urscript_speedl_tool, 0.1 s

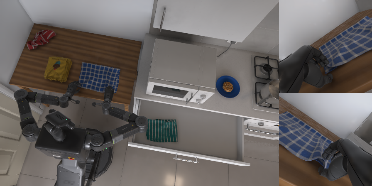R -194 1634 590, -5 89 46, 11 -45 89, 28, tips 15 26 124, 21 68 125, 4 68 125, -13 69 122, -27 71 109. L -439 1634 624, 19 89 42, -18 45 -87, 28, tips 15 -25 124, 21 -68 126, 4 -68 125, -12 -68 121, -27 -71 110. Base. Camera 2441, 5 94 34, 100 -5 0

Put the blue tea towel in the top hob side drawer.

speedl(in_tool([0.013, -0.046, -0.037, 0.15, -0.05, -0.02]), a=5) # right
rq_move(182) # right
set_thumb([0.000, 0.000, 0.000]) # right
set_index([0.000, 0.000, 0.000]) # right
set_middle([0.000, 0.000, 0.000]) # right
set_ring([0.000, 0.000, 0.000]) # right
set_little([0.000, 0.000, 0.000]) # right
speedl(in_tool([-0.001, 0.026, -0.025, -0.20, -0.08, 0.02]), a=5) # left
rq_move(181) # left
set_thumb([0.000, 0.000, 0.000]) # left
set_index([0.000, 0.000, 0.000]) # left
set_middle([0.000, 0.000, 0.000]) # left
set_ring([0.000, 0.000, 0.000]) # left
set_little([0.000, 0.000, 0.000]) # left
set_base([0.000, 0.000, 0.00])
